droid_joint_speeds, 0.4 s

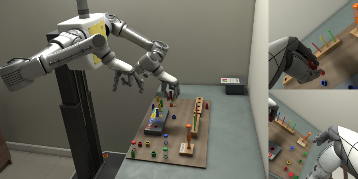R joints -17 87 31 133 -104 73 -141, 409 -387 325, 0 0 -100, 100 0 0, 104, tips 9 -10 133, 26 112 135, 7 113 135, -11 43 71. L joints 62 10 -76 103 23 -99 93, 555 -146 160, 2 1 -100, -100 5 -2, 7, tips 16 -37 134, 25 -62 136, 6 -59 135, -11 -47 60. Torso joints 850. Camera 770 -1354 793, -29 86 -42, 95 28 -10

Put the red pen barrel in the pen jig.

[0.01, 0.01, -0.01, 0.00, 0.00, 0.00, 0.01, 0.00, 0.000, 0.000, 0.000, 0.000, 0.000, 0.000, 0.000, 0.000, 0.000, 0.000, 0.000, 0.000, 0.03, -0.33, -0.26, -0.21, -0.07, 0.29, -0.10, 1.00, 0.000, 0.002, 0.000, 0.000, 0.000, 0.000, 0.001, -0.001, 0.003, 0.000, 0.000, 0.000, 0.000]
